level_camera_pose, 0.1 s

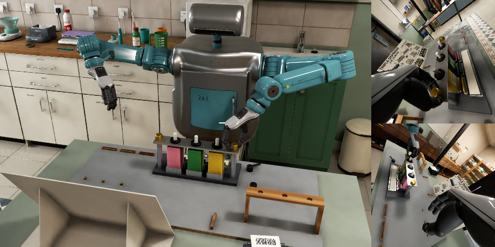R -279 581 1263, 1 100 1, 51 0 -86, 32, tips 15 23 124, 24 70 125, 6 70 125. L 165 673 1129, 1 100 -1, 93 -1 36, 18, tips 15 -30 124, 24 -63 125, 6 -63 125. Base. Camera 834, 0 46 89, 100 0 0
R430645566501600501551500414032t500500500i500500500m500500500 L541668532501600499593499536018t500500500i500500500m500500500 B500500500

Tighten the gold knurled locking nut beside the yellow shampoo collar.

L541668532501600499600499499002t500488497i499506498m500506498
